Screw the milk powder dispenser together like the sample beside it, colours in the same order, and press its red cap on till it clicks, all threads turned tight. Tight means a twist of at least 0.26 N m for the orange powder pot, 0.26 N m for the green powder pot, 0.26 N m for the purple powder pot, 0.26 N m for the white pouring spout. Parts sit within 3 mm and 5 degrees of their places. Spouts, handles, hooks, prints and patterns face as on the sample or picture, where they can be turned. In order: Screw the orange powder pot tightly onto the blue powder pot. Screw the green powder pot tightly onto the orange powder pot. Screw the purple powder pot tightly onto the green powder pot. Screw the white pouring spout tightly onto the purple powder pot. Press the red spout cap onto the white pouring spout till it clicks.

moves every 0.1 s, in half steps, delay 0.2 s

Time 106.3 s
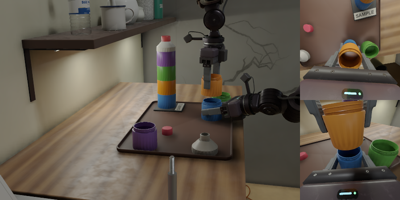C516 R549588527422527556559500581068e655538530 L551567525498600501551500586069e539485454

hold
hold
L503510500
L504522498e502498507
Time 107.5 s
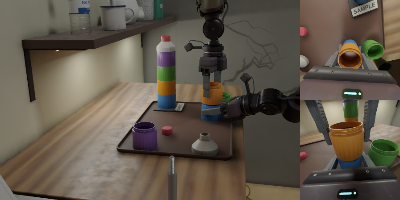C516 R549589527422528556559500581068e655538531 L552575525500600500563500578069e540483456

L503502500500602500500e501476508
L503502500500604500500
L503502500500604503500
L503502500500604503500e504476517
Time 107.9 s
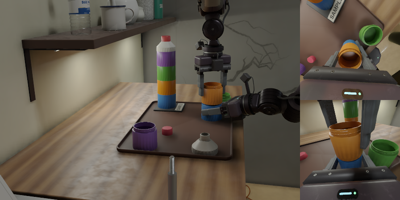C516 R548589527422528556559500581068e655538531 L552575525500600500598500519069e540480457

L501502498500604500500
L501502498500602500500
L503502497500602503500
L503502497500604503500
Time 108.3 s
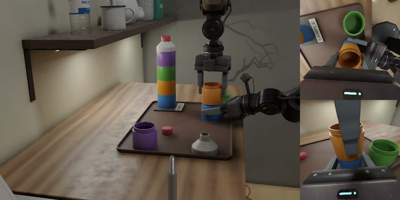C516 R548589527422528556559500581068e655538530 L552575525501600500583500445069e540474459

L501502498499604502500
L501502498499602502500
L501502498502602501500
L501502498502604501500e513474519
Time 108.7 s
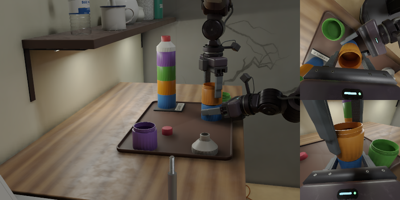C516 R548589527422528556559501581068e655538530 L552575525500600500521500402069e541469461

L501502498499604502500
L501502498500604503500
L501502498502604501500e505492507
L501502498500602500500e503498505
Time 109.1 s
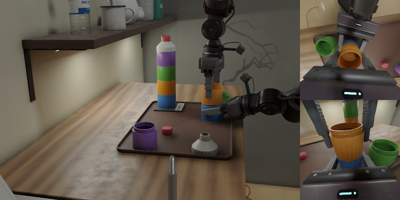C516 R548589527422528556559501581068e655538530 L552575525500600500446500416069e543463464

L501502498499602502500e502504504
L501502498499604502500e502508504
L501502498500604500500e503502505
L500502500500604500500e502504504
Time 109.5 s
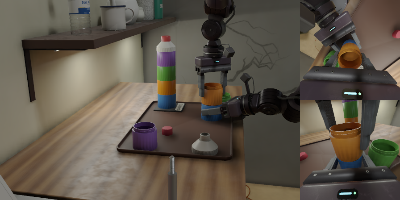C516 R548589527422528556559501581068e655538530 L552575525500600500403500477069e543461465

L500502500500602503500e500508503
L501502498500602503500e502506504
L501502498500604503500e503502505
L500502500499604502500e502504504
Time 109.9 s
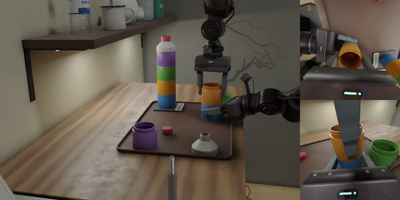C516 R548589528422527556559501581068e655538530 L552575525500600500414500552069e543461465

L502502501499602502500
L502502501502596501500e510490513
L502502501502560501500
L501502498502522501500
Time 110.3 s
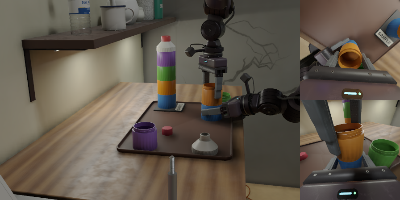C516 R548589527422527556559500581068e655538530 L552575525500600500475500597069e544460466

hold
hold
L501500498499500502510
hold
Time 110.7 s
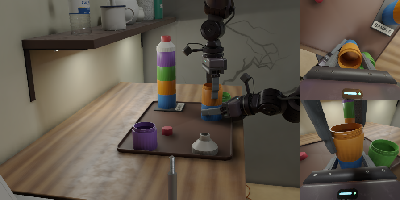C516 R548589528422527557559500581068e655538530 L552576525500600500493500600069e544459466

L502500501502500501500
hold
hold
hold
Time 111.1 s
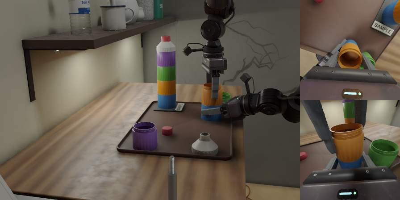C516 R548589528422527557559500581068e655538530 L552575525500600500493500600069e545459466

hold
hold
hold
hold
L504498498500472500500
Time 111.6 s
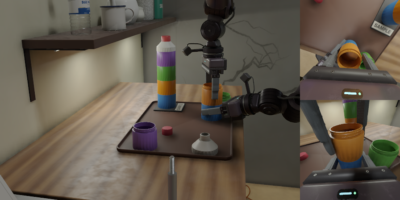C516 R548588527422527556559500581068e655538530 L551576525500600500493500600079e544459466

L504498498500440500500
L504498498500416500500
L503498500500400500500
L501500498500392500500
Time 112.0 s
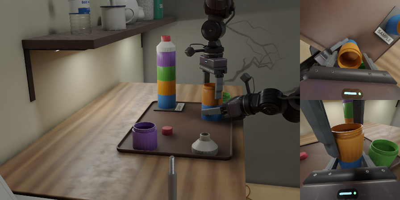C516 R549588527422527556559500581068e655538530 L552576525500600500464500593079e544461465

L501500498500390500500
L503498500500392500500
L503498500500392500500
L501498498502392501500
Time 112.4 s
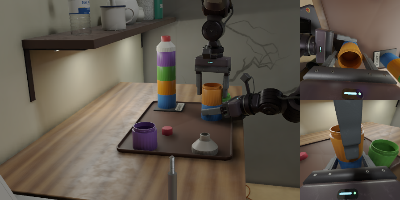C516 R548588527422527556559500581068e655538530 L552576525500600500407500538079e541468462

L501498498500392500500
L503498500500392500500
L503500500500392500500e501524498
L503500500500392500500
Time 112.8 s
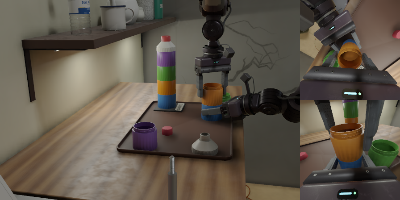C516 R549588527422527556559500581068e655538530 L552575525500600500409500458079e540475459

L503498500500392500500
L503498497500392500500e501518496
L501498498500392500500e502504501
L503498500500392500500
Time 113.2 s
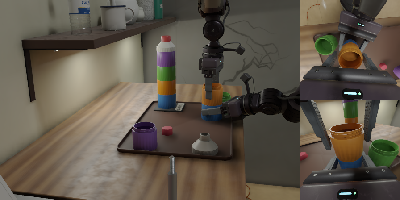C516 R549588527422527556559500581068e655538530 L552576525500600500469500405079e540480457

L503498500500390500500e502500504
L503500500500390500500
L503498500500400500484e502498507
L503500497500438500500
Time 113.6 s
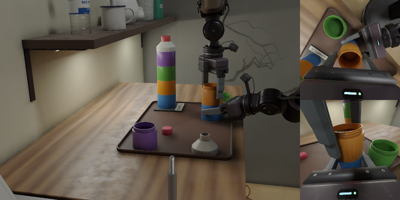C516 R548588527422527556559500581068e655538530 L552576525500600500549500413079e540482457

L503496500500478500500
hold
hold
hold
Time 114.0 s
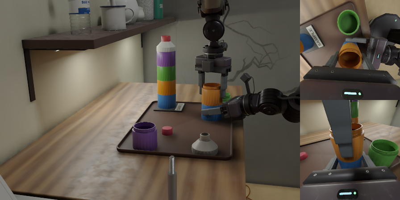C516 R549588527422528556559500581068e655538531 L552576525500600500578500438068e539481457

L501498498500500500493
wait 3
L503498500499520502500
L503498500499540502500
L503498500500554500500
L501498498500562500500e501480506
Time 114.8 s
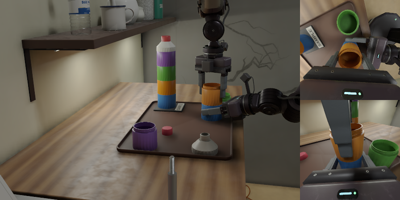C516 R548588527422527556559500581068e655538531 L552576525500600500574500433068e540481457

L501498498500558500500
L501498498500548500500
L503498500499542502500
L502498501499542502500
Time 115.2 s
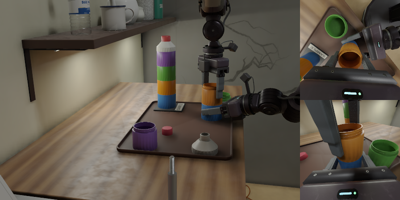C516 R548588527422528556559500581068e655538531 L552576525500600500540500408068e540478458

L503500500500542500500
L501498498500542500500
L501498498500542500500
L501498498500542500500
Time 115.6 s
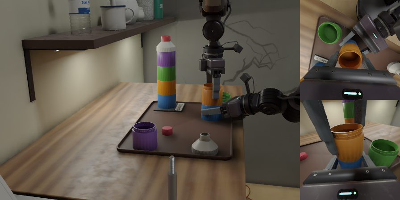C516 R549589527422528556559501581068e655538531 L552576525500600500509500400068e540476459

L503498500500542503500
L503498500500542503500
L501498498500542500500e504482511
L500498500500542500500
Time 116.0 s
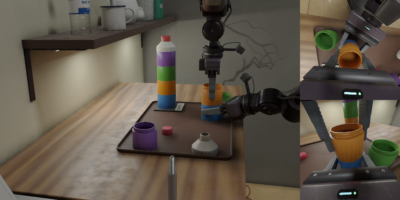C516 R548588527422527557559500581068e655538530 L552576525500600500477500403068e540474460

L502498501500542500500
L503500500499542502500
L503498500500544503500
R502498501500498500500 L503498500500492500500
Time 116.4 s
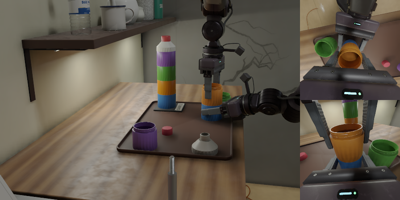C516 R548588528423528557559500580068e655538530 L552576525500600500448500415068e540470461

R502498501
hold
hold
hold
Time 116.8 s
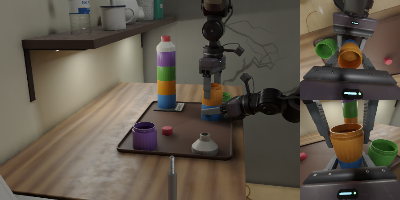C516 R549588528423528557560500580068e655538530 L552576525500600500445500417068e541470461

R501498496 L503498497501508498500
R501498496502500501500 L502498494501514498500
L504498495501512498500
R501498498 L504498498
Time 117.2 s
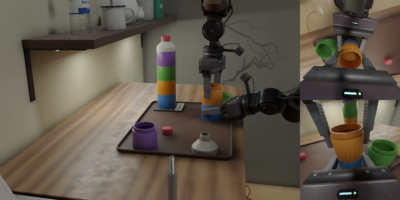C516 R549588528423528558560500580068e655538530 L552576525500600500443500418068e541470461

hold
R500498500500498500500
hold
L503498500500502500500
R501498498 L504498498500508500500
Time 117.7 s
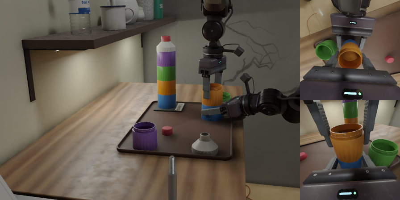C516 R549588527423528558560500580068e654538529 L552576525500600501440500420068e540470461

L504498498500514500500
hold
L503498500
hold
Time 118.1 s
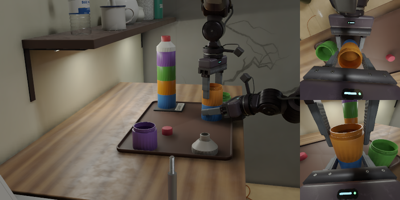C516 R549588527423527558560500580068e654538529 L552576525500600501436500423068e540470461

hold
L503496500500504500521
hold
hold
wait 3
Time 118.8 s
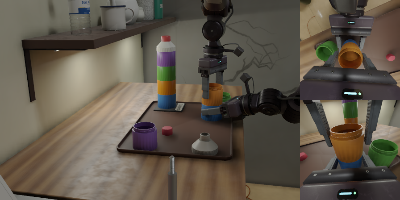C516 R548588527423528557560500580068e654538529 L552576525500600500435500424081e540469461

hold
hold
L501490498500488500500
L501478498500474500500
L501462498500456500500
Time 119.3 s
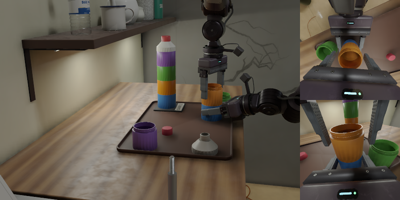C516 R548588527423528557559500581068e655538530 L552576525500600500434500424089e540469461

L503448500500436500500
L509442508498418499500e498486499
L516446521498408499500e510476519
L525466539500402500500e522476539
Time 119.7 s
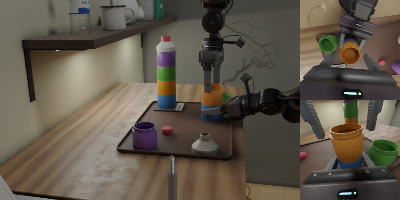C516 R548588527423528557559500580068e655538530 L552568525500600501462501407089e539468458

L533492551500402500500e529496550
L537520556498404499500e537530559
L535538558498406499500e544534562
L529552547500416500500e541540554
